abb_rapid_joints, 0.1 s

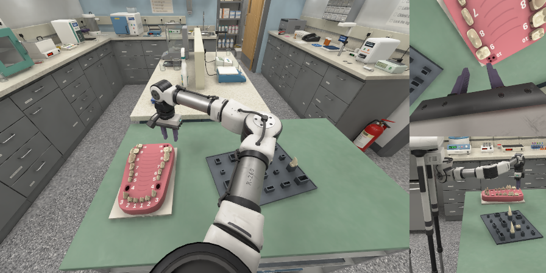R joints 34 98 -88 91 98 -91 -104, 781 117 136, 1 1 -100, 32 95 1, 40. Torso joints 670. Base. Head -3 42. Camera 254 -5 609, 74 -5 -67, -6 -100 0
MoveAbsJ [33.8,98.2,-88.1,90.7,98.3,-91.0,-103.9], vmax, fine, tool0;
g_MoveTo 39.8;
Set_torso [670.3];
Set_base [0.0,0.0,0.0];
Set_head [-3.5,42.0];

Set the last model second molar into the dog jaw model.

MoveAbsJ [43.3,98.4,-87.6,95.4,99.0,-91.1,-99.7], vmax, fine, tool0;
Set_torso [669.2];
Set_head [-3.4,42.0];
